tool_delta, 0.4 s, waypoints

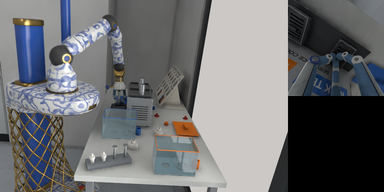R -124 559 1468, 7 99 -12, -6 13 99, 3, tips 0 -9 145, 9 5 145, -8 4 145. Base. Camera 1349, 3 32 95, 100 -9 0

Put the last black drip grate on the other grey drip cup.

R502503504503499500497t500507496i488494493m510495494 B501500500
